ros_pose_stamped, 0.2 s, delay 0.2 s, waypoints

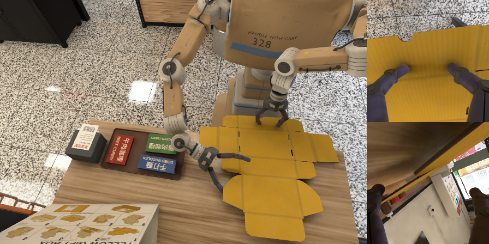R 601 -109 59, 33 91 -26, -78 42 47, 126, tips 0 -75 146, 0 74 147. L 328 19 3, 24 1 -97, 0 100 1, 59, tips 0 38 146, 0 -38 147. Base. Camera 866 -184 882, -48 -16 -86, -19 98 -8
right_pose: {position: {x: 0.6014, y: -0.1085, z: 0.0592}, orientation: {x: -0.277, y: 0.744, z: 0.463, w: 0.395}}
right_gripper: {position: 0.1261}
right_thumb: {thumb_x: 0.0000, thumb_y: -0.0751, thumb_z: 0.1457}
right_index: {index_x: 0.0000, index_y: 0.0738, index_z: 0.1468}
left_pose: {position: {x: 0.3284, y: 0.0195, z: 0.0031}, orientation: {x: 0.003, y: 0.992, z: 0.006, w: 0.122}}
left_gripper: {position: 0.0592}
left_thumb: {thumb_x: 0.0000, thumb_y: 0.0380, thumb_z: 0.1461}
left_index: {index_x: 0.0000, index_y: -0.0377, index_z: 0.1467}
base: {forward: 0.0000, left: 0.0000, turn_left: 0.000}

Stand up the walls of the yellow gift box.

right_pose: {position: {x: 0.6016, y: -0.1095, z: 0.0596}, orientation: {x: -0.277, y: 0.744, z: 0.463, w: 0.395}}
right_thumb: {thumb_x: 0.0000, thumb_y: -0.0750, thumb_z: 0.1457}
right_index: {index_x: 0.0000, index_y: 0.0743, index_z: 0.1466}
left_pose: {position: {x: 0.3382, y: 0.0213, z: 0.0231}, orientation: {x: 0.003, y: 0.992, z: 0.006, w: 0.122}}
left_gripper: {position: 0.0598}
left_thumb: {thumb_x: 0.0000, thumb_y: 0.0378, thumb_z: 0.1462}
left_index: {index_x: 0.0000, index_y: -0.0386, index_z: 0.1468}
base: {forward: 0.0005, left: 0.0006, turn_left: -0.001}
